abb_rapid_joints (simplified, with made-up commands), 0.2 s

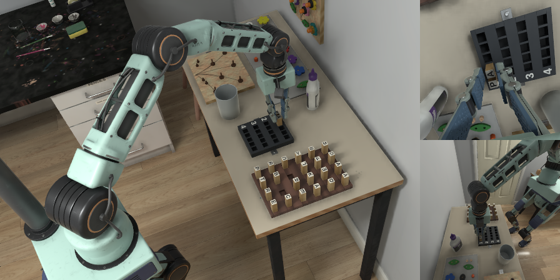R joints -26 61 -20 67 21 56 109, 635 157 71, -1 -1 -100, -96 27 0, 22. Torso joints 315. Base. Camera 95 -621 1126, 23 60 -76, 83 -54 -17
MoveAbsJ [-25.5,60.8,-20.0,67.5,20.7,55.6,109.0], v10, fine, tool0;
g_MoveTo 22.3;
Set_torso [315.1];
Set_base [0.0,0.0,0.0];

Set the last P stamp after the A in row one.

MoveAbsJ [-25.8,57.9,-20.4,70.2,20.3,55.9,108.5], v150, fine, tool0;
g_MoveTo 21.8;
Set_base [-0.1,0.0,0.0];
